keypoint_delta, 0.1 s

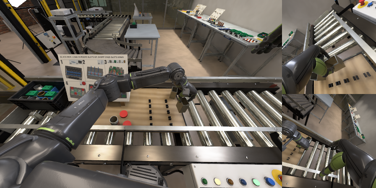R 354 122 243, 0 100 0, 18 0 98, 96, tips 15 -12 123, 21 106 124, 4 106 125, -13 107 122, -28 104 102. L 254 431 347, 1 100 1, -100 1 -8, 20, tips 15 -23 124, 15 -72 125, 6 -44 63, -10 -41 57, -22 -42 52. Base. Head 10 47. Camera 556, 0 73 68, 100 0 0

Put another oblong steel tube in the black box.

R500500500500500500500500500t500500500 L480462502512500499482501498t502476493i503523493m500500499r500499499l501500500 B500500500
